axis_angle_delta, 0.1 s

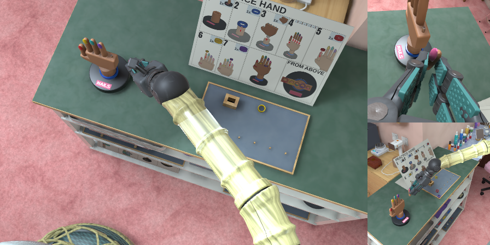R 727 74 193, 22 64 -73, 95 -31 1, 13. Camera 387 -281 1343, 23 14 -96, 51 -86 0

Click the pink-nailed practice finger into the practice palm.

position: -0.3 4.3 1.3; rotation: 0.81 -0.51 -0.28 0.3; gripper: 0.7
